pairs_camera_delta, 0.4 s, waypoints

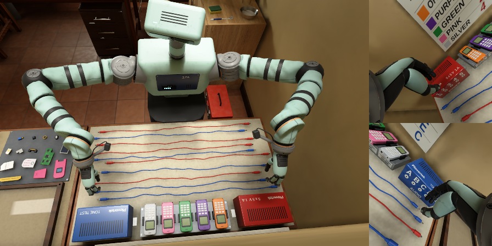R -331 232 750, -4 51 86, 8 86 -50, 19, tips 13 23 104, 20 54 105, 5 56 105. L 293 178 688, -4 51 86, -8 -86 51, 19, tips 13 -23 104, 20 -54 105, 5 -56 105. Base. Camera 892, 4 -51 -86

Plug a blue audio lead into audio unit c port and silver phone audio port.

R: position x=+1 y=+26 z=+16 rotation rx=-0.2 ry=+0.0 rz=+0.0 grip=-11 thumb thumb_x=+0 thumb_y=+1 thumb_z=+0 index index_x=+0 index_y=+1 index_z=+0 middle middle_x=+0 middle_y=-1 middle_z=+0 | L: position x=+66 y=+36 z=+66 rotation rx=+0.1 ry=+0.1 rz=-0.1 grip=-11 thumb thumb_x=+0 thumb_y=-1 thumb_z=+0 index index_x=+0 index_y=+0 index_z=+0 middle middle_x=+0 middle_y=+1 middle_z=+0 | base forward=+0 left=+0 turn_left=+0.0
